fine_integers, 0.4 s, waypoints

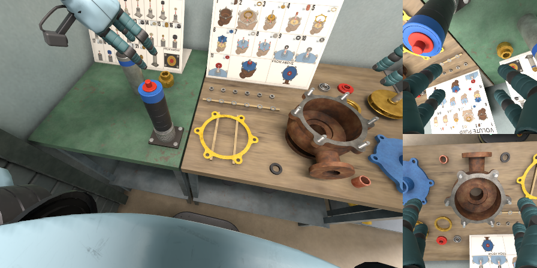R 402 -299 1120, 0 0 -100, 0 100 0, 112, tips 19 -66 131, 19 66 131, -19 66 131, -19 -66 131. L 429 229 1084, 36 -24 -90, 53 85 -2, 66, tips 19 41 131, 19 -41 131, -19 -41 131, -19 41 131. Base. Camera 120 14 1288, 52 11 -85, 21 -98 0
40207,-29915,112018,0,-31406,15,11170,1858,-6587,13115,1857,6572,13120,-1857,6572,13121,-1857,-6571,13121,42881,22876,108430,7389,26043,-1947,6623,1856,4136,13113,1857,-4108,13110,-1857,-4063,13073,-1857,4077,13110,0,0,0

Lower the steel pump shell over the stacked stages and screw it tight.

40224,-29930,112006,1,-31393,-7,11170,1858,-6583,13116,1857,6567,13123,-1857,6567,13123,-1857,-6567,13123,49050,28914,105578,-1758,29607,40,6661,1851,4136,13048,1857,-4183,13067,-1857,-4092,13073,-1857,4074,13095,1,0,5
